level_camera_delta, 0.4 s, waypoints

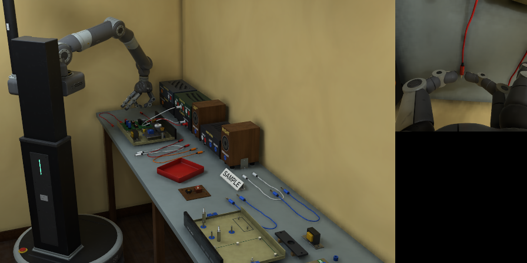R -346 1012 3052, -6 100 -3, -86 -7 -50, 13, tips 0 -19 158, 30 125 157, 0 17 160, -30 125 157. Base. Camera 1860, 0 36 93, 100 0 0

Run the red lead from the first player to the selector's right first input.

R498524489500501500501t500500500i500499500m500500500r500499500
